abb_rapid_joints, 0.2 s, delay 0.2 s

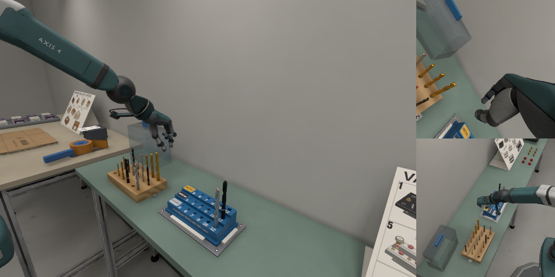R joints 24 7 118 12 -23, 540 -208 206, 4 -27 -96, 99 -10 7, 8, tips 15 30 124, 15 63 125, 6 43 74. Torso joints 618. Base. Camera 15 -613 460, 85 40 -33, 44 -90 2
MoveAbsJ [23.6,6.8,118.1,11.7,-22.7], vmax, fine, tool0;
g_MoveTo 8.0;
Set_thumb [15.3,30.4,123.9];
Set_index [15.4,63.5,125.3];
Set_middle [6.3,43.4,74.3];
Set_torso [617.8];
Set_base [0.0,0.0,0.0];

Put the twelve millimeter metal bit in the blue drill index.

MoveAbsJ [15.8,9.2,120.7,6.6,-22.2], vmax, fine, tool0;
g_MoveTo 8.2;
Set_thumb [15.4,30.5,124.0];
Set_index [15.0,62.8,125.3];
Set_middle [6.2,43.3,74.4];
Set_base [0.2,0.0,0.0];
